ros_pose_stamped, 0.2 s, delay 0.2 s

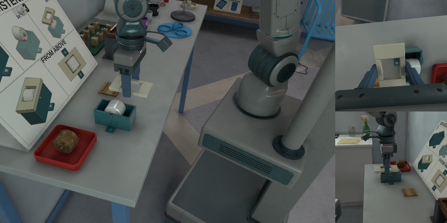R 361 313 91, 0 -1 -100, -29 96 0, 59. Camera 10 794 515, 33 -68 -65, -86 -50 9
pose: {position: {x: 0.3608, y: 0.3134, z: 0.0907}, orientation: {x: 0.145, y: -0.989, z: 0.003, w: 0.003}}
gripper: {position: 0.0589}

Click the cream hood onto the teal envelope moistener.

pose: {position: {x: 0.3690, y: 0.3728, z: 0.0857}, orientation: {x: 0.145, y: -0.989, z: 0.001, w: 0.002}}
gripper: {position: 0.0494}
